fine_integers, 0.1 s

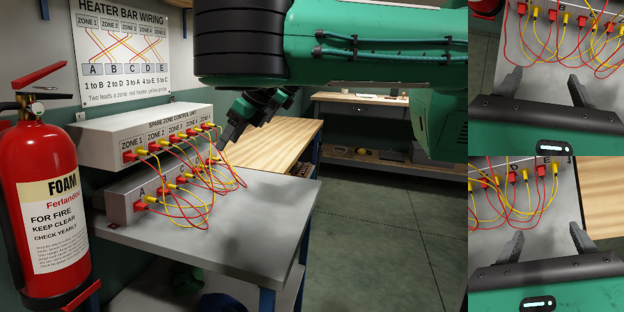R 561 -186 227, 50 0 -87, 0 -100 0, 76. L 563 125 228, 50 0 -87, -1 -100 0, 75. Base. Camera 272 812 424, 35 -89 -30, -93 -38 3
56108,-18604,22690,30305,-43,8145,7560,56300,12533,22809,-30330,128,-8096,7521,0,0,0

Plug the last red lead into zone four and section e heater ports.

done
